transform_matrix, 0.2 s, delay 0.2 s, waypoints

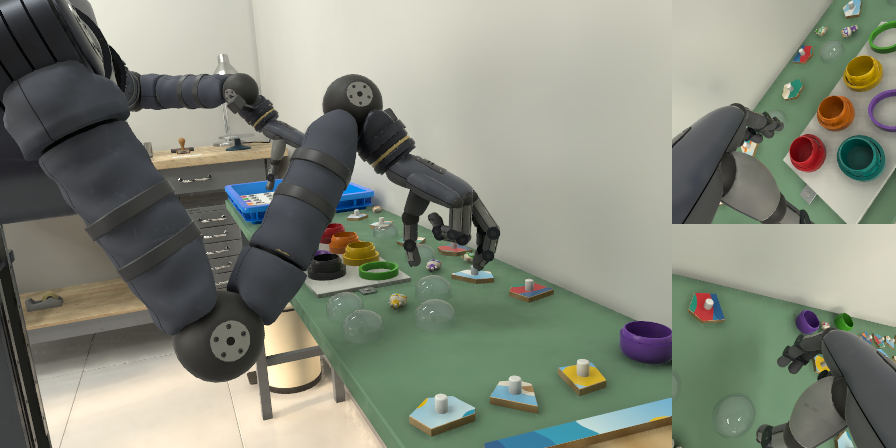R 495 -229 96, 0 0 -100, 82 -57 0, 64, tips 15 7 124, 23 86 126, 6 86 125, -10 40 66, -22 39 60. L 428 282 135, -1 -1 -100, -91 42 0, 96, tips 15 12 123, 21 -106 124, 4 -106 125, -13 -107 122, -28 -104 102. Base. Camera 178 -829 301, 27 94 -22, 95 -30 -8
right matrix: 0.571 0.821 0.002 0.495 0.821 -0.571 0.003 -0.229 0.003 0.000 -1.000 0.096; gripper: 0.064; thumb: 0.015 0.007 0.124; index: 0.023 0.086 0.126; middle: 0.006 0.086 0.125; ring: -0.010 0.040 0.066; little: -0.022 0.039 0.060
left matrix: -0.421 -0.907 -0.006 0.428 -0.907 0.421 -0.007 0.282 0.009 0.003 -1.000 0.135; gripper: 0.096; thumb: 0.015 0.012 0.123; index: 0.021 -0.106 0.124; middle: 0.004 -0.106 0.125; ring: -0.013 -0.107 0.122; little: -0.028 -0.104 0.102
base: 0.000 0.000 0.000

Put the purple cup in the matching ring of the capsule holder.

right matrix: 0.578 0.816 0.003 0.503 0.816 -0.578 0.006 -0.237 0.007 -0.001 -1.000 0.096; gripper: 0.065; middle: 0.006 0.087 0.125; little: -0.021 0.039 0.060
left matrix: -0.421 -0.907 0.003 0.435 -0.907 0.421 0.003 0.287 -0.004 -0.001 -1.000 0.135
base: 0.000 0.000 -0.001
